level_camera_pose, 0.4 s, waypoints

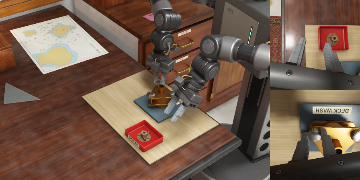R 112 966 1296, 0 100 0, 77 0 -63, 24. L 134 884 994, -51 83 -23, -41 0 91, 37. Base. Camera 1065, 1 62 79, 100 -1 0
R528741574500600500577500437024 L534721499449583477459500591037 B500500500

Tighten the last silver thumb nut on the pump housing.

R528742574500600500597500474035 L533721499 B501500500
